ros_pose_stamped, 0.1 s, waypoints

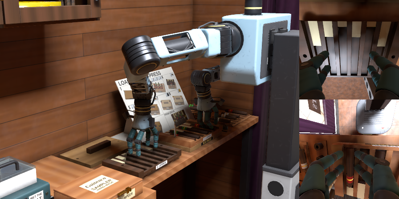R 283 -133 55, -9 -24 -97, -1 97 -24, 23, tips 19 -20 131, 19 19 131, -19 20 131, -19 -20 131. L 334 284 60, 0 0 -100, -1 -100 0, 86, tips 19 51 131, 19 -51 131, -19 -51 131, -19 52 131. Base. Camera -542 1417 617, 58 -78 -25, -80 -60 -1
right_pose: {position: {x: 0.2825, y: -0.1327, z: 0.0547}, orientation: {x: 0.001, y: -0.991, z: 0.123, w: 0.044}}
right_gripper: {position: 0.0229}
right_thumb: {thumb_x: 0.0186, thumb_y: -0.0198, thumb_z: 0.1309}
right_index: {index_x: 0.0186, index_y: 0.0193, index_z: 0.1308}
right_middle: {middle_x: -0.0186, middle_y: 0.0200, middle_z: 0.1313}
right_ring: {ring_x: -0.0186, ring_y: -0.0201, ring_z: 0.1311}
left_pose: {position: {x: 0.3340, y: 0.2837, z: 0.0605}, orientation: {x: -1.000, y: 0.003, z: 0.000, w: 0.002}}
left_gripper: {position: 0.0864}
left_thumb: {thumb_x: 0.0185, thumb_y: 0.0511, thumb_z: 0.1309}
left_index: {index_x: 0.0186, index_y: -0.0514, index_z: 0.1312}
left_middle: {middle_x: -0.0186, middle_y: -0.0515, middle_z: 0.1310}
left_ring: {ring_x: -0.0186, ring_y: 0.0516, ring_z: 0.1310}
base: {forward: 0.0000, left: 0.0000, turn_left: 0.000}

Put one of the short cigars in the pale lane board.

right_pose: {position: {x: 0.2817, y: -0.1331, z: 0.0838}, orientation: {x: 0.002, y: -0.992, z: 0.121, w: 0.043}}
right_gripper: {position: 0.0246}
right_thumb: {thumb_x: 0.0186, thumb_y: -0.0208, thumb_z: 0.1309}
right_index: {index_x: 0.0186, index_y: 0.0203, index_z: 0.1308}
right_middle: {middle_x: -0.0186, middle_y: 0.0202, middle_z: 0.1314}
right_ring: {ring_x: -0.0186, ring_y: -0.0193, ring_z: 0.1311}
left_pose: {position: {x: 0.3339, y: 0.2830, z: 0.0608}, orientation: {x: -1.000, y: 0.007, z: -0.002, w: 0.003}}
left_thumb: {thumb_x: 0.0185, thumb_y: 0.0516, thumb_z: 0.1309}
left_index: {index_x: 0.0186, index_y: -0.0521, index_z: 0.1312}
left_middle: {middle_x: -0.0186, middle_y: -0.0514, middle_z: 0.1306}
left_ring: {ring_x: -0.0186, ring_y: 0.0513, ring_z: 0.1310}
base: {forward: 0.0007, left: 0.0000, turn_left: 0.001}
